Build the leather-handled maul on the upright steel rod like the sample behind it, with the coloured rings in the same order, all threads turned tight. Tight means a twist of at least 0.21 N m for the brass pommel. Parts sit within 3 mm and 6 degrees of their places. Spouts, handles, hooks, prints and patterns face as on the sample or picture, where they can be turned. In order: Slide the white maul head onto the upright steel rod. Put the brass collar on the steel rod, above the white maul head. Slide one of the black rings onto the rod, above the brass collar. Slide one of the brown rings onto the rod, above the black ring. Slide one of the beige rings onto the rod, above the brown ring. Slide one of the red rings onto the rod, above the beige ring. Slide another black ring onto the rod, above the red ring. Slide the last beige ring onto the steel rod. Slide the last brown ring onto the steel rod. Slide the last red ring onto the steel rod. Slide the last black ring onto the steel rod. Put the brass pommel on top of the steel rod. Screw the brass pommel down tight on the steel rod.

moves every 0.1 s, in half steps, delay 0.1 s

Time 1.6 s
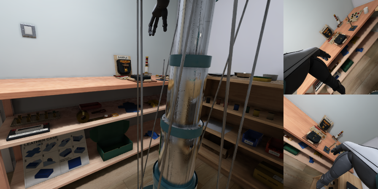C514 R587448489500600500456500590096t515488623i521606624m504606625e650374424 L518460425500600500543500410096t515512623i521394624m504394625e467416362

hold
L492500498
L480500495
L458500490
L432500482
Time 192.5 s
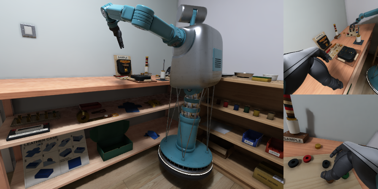C514 R585529674452587486471500596038t515510624i515583625m506543574e676485618 L463471493534594505513500401081t515501624i521405626m505405625e498447422

R485522510t500506500i500495500
R485530510t500504500i500495500
R490528506t500504500i500495500
R496520503t500504500i500495500
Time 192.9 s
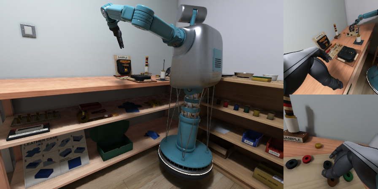C514 R582533676452587486471500596028t515517624i515576625m506543574e672489618 L463471494534594505513500401081t515501624i521405626m505405625e498447422

R500510500t500504500i500495500
Rt500504500i500495500
Rt500504500i500495500
Rt500505500i500495500
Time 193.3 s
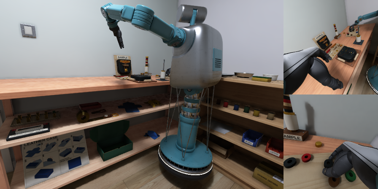C514 R581536676452587486471500596021t515521625i515570626m506543574e671490618 L463471493534594505513500401081t515501624i521405626m505405625e498447422

Rt500505500i500495500
Rt500505500i500494500
Rt500505499i500495499m500500499
R500498500t501510497i502490497m500500497
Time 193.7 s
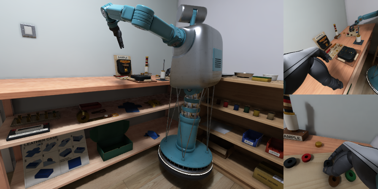C514 R581536676452587486471500596015t515525625i515566626m506543574e672490618 L463471493534594505513500401081t515501624i521405626m505405625e498447422

R500488500t501515496i502486495
R500470500m500500497
R494446494500496500500t501516496i502485496m500500497
R488424484500492500500m500500497
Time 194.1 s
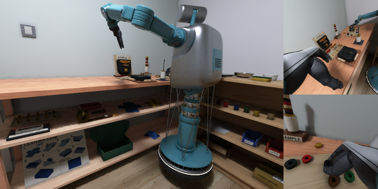C514 R581533676452587486471500596014t515526624i515565625m507543571e672489618 L463471494534594505513500401081t515501624i521405626m505405625e498447422

R475416467498482499500m500500497
R463420452498474499500
R453428437498468499500m500500497
R451436429498466499500
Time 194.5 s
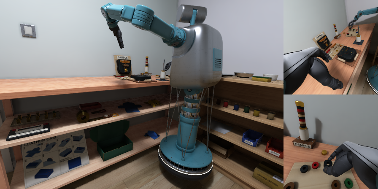C514 R576516669455587480460500592013t515526624i516565626m507543568e672484621 L463471493534594505513500401081t515501624i521405626m505405625e498447422

R455442422497466498500m500500497
R461444418497468498500
R470446414498468499500e480488514
R478450409498468499500m500501499
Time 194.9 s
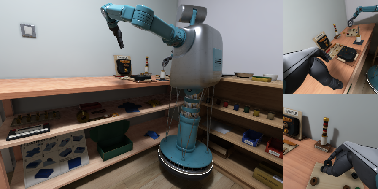C514 R567503652462587468439502579013t515526624i516565626m507544564e666483624 L463471494534594505513500401081t515501624i521405626m505405625e498447422

R484452406497468498500
R485454404497466498500
R488456404498466499500
R490458403498466499500
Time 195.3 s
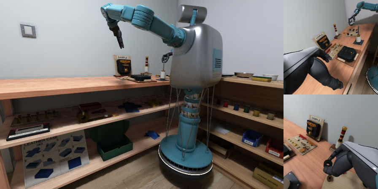C514 R563492632473587459421504562014t515526624i516565626m507544563e662481627 L463471493534594505513500401081t515501624i521405626m505405625e498447422

R488464399497468498500
R485472400497468498500
R481482404498474499500
R480490413497482501500
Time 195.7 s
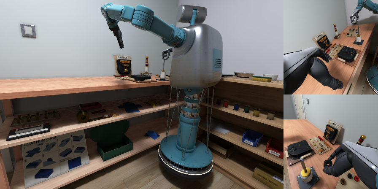C514 R561485610484587453409506541014t515526624i516565626m507544563e653481630 L463471493534594505513500401081t515501624i521405626m505405625e498447422

R485496437
R491500463
R495500484
R498500495500498500500
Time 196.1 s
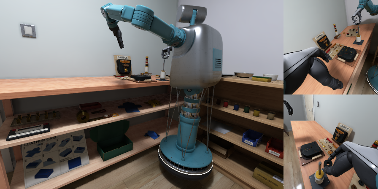C514 R558483595488586451406506533014t515526624i516565626m507544563e644482631 L463471493534594505513500401081t515501624i521405626m505405625e498447422

hold
hold
hold
R497500496
R495500493
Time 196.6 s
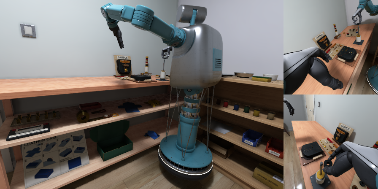C514 R558483595489586451406506532014t515526624i516565626m507544563e644482631 L463471494534594505513500401081t515501624i521405626m505405625e498447422

R494500490
R495500488
R495500488
R494500490
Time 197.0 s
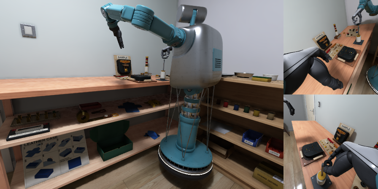C514 R557483593489587451406506533014t515526624i516565626m507544563e642482631 L463471493534594505513500401081t515501624i521405626m505405625e498447422

R496500491501500498500
R497500489
R495502488
R494504490
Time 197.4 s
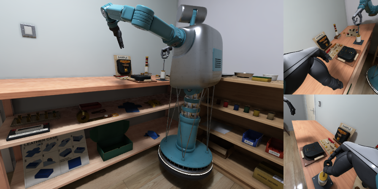C514 R556483590489587452406506533014t515526624i516565626m507544563e639482631 L463471493534594505513500401081t515501624i521405626m505405625e498447422

R497506494
R499508497
R501510498t503515496i502485495m500501499
R500512500
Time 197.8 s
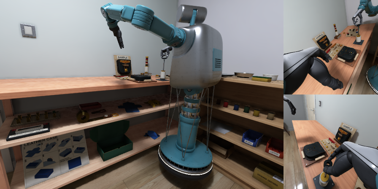C514 R555485589489587452406506533014t515526624i516565626m507544563e638483631 L463471493534594505513500401081t515501624i521405626m505405625e498447422

R499512502
R499512502
R497512501
R498512499
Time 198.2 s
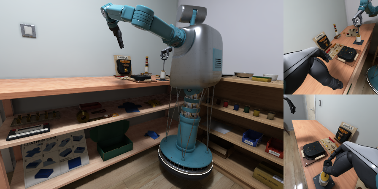C514 R555487589489587451406506533014t517526624i515565625m507545562e640484630 L463471494534594505513500401081t515501624i521405626m505405625e498447422

R500510500t500515496
R500508500
R500504500
hold
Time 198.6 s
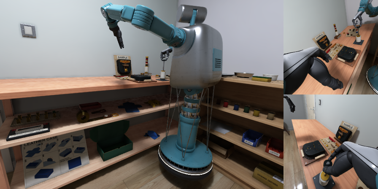C514 R555489589489587452406506533015t516526624i515564625m507545562e640485630 L463471493534594505513500401081t515501624i521405626m505405625e498447422

hold
R502512501502500505500
R503526499502500508500
R505550498502500508500
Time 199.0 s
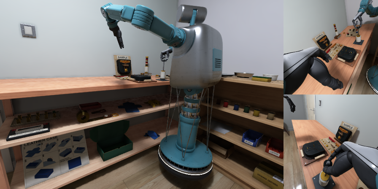C514 R555491589487587452406504533015t516526624i515564625m507545562e642486629 L463471493534594505513500401081t515501624i521405626m505405625e498447422

R503572499502500505500
R501580498
R500574500
R500554500
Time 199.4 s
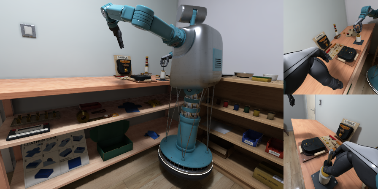C514 R556506589484587453405501532015t516526624i515565625m507545562e650493625 L463471494534594505513500401081t515501624i521405626m505405625e498447422

R502534501
R502516501
hold
hold
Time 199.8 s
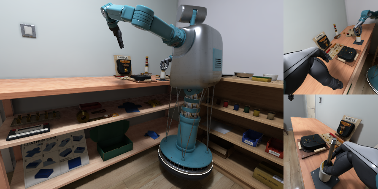C514 R556513589484587453405501533014t516526624i515565625m507545562e653496622 L463471493534594505513500401081t515501624i521405626m505405625e498447422

hold
R500500500t500508498i501493498
Rt500499500i500499500
Ri500501500
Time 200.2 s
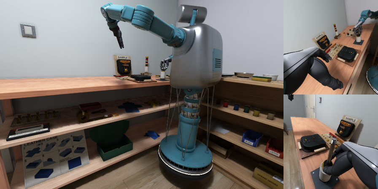C514 R556513589484587453405501533015t516525624i515565625m507545562e653496622 L463471493534594505513500401081t515501624i521405626m505405625e498447422

Rt500499500i500501500
Rt500498500i500502500
R499500502t500497500i500502500
R503500511t500492500i500509500m500499504
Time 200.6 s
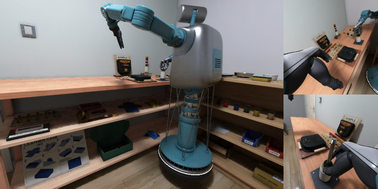C514 R556513589484587453405501533019t516523624i515568626m507545562e653496622 L463471493534594505513500401081t515501624i521405626m505405625e498447422

R510496526t500488500i500514500m500499506
R519492552500502500500i500513500m500500506
R527490575500504500500m500500506
R534488590500512500500m499499505
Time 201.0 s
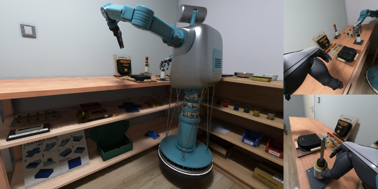C514 R559511597484587453406501533036t516512625i515582626m507545569e657493623 L463471493534594505513500401081t515501624i521405626m505405625e498447422

R539486598500520500500m499499504
R544486598500522500500
R546486597502524501500m500500502
R550486595500524500500
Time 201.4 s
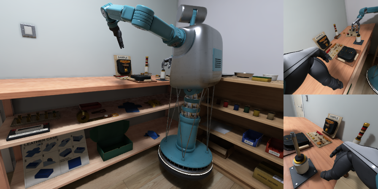C514 R567509618477587456411501546038t516510624i515583626m506544573e669483623 L463471493534594505513500401081t515501624i521405626m505405625e498447422

R554490592500524500500
R554502592500526500500
R555518590500526500500
R552532587500524500500
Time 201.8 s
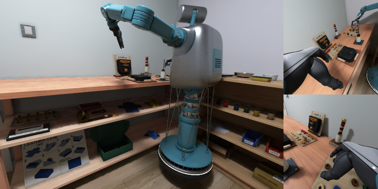C514 R578508638469586461422500562038t516510624i515583626m506544575e680472620 L463471493534594505513500401081t515501624i521405626m505405625e498447422

R551544584501524498500
R549554580501526498500
R545560576502524501500
R539560570502520501500
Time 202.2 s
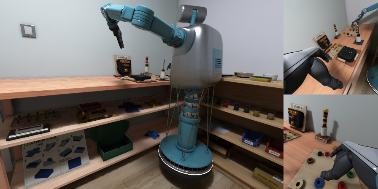C514 R589518657463587467434500575038t516510624i515583626m506544575e685467618 L463471493534594505513500401081t515501624i521405626m505405625e498447422

R535556561500514500500e493522501
R524542543501508498500
R512526527
R505514512
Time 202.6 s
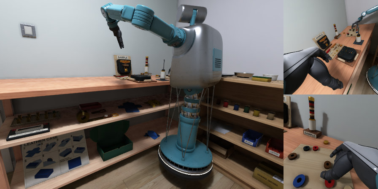C514 R595528668460587471441500581038t516510624i515583626m506544575e683471618 L463471494534594505513500401081t515501624i521405626m505405625e498447422

hold
hold
hold
hold
R493504501t499503500i500498500
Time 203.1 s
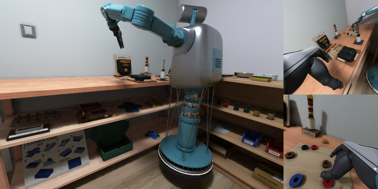C514 R595529669460587471441500581038t516510624i515583626m506544575e683473618 L463471493534594505513500401081t515501624i521405626m505405625e498447422

R486512504t499505500i500495500
R482524504
R484530505t500504500i500495500
R489526503t500504500i500495500
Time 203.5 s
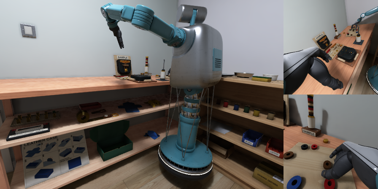C514 R592533670460587471441500581032t515515624i515579626m506544575e680477618 L463471494534594505513500401081t515501624i521405626m505405625e498447422

R496518503i500494500
R500510500t500504500i500494500
Rt500504500i500494500
Rt500504500i500494500
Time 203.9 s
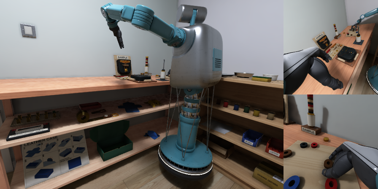C514 R592536670460587471441500581024t515519625i515572626m506544575e679480618 L463471493534594505513500401081t515501624i521405626m505405625e498447422

Rt500505500i500494500
Rt500505500i500494500
Rt500505500i500494500
Rt500501499i500497499
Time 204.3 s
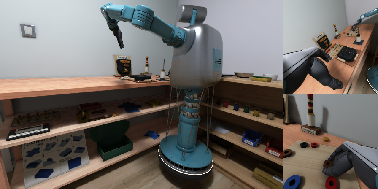C514 R592536670460587471441500581017t516523625i515566626m506544575e679480618 L463471493534594505513500401081t515501624i521405626m505405625e498447422

R500498500t500507499i501493498m500500499
R500488500t501512497i502488496m500500497
R498470499t500511498i501490497
R493444496500498500500t500507499i500494499m500500497
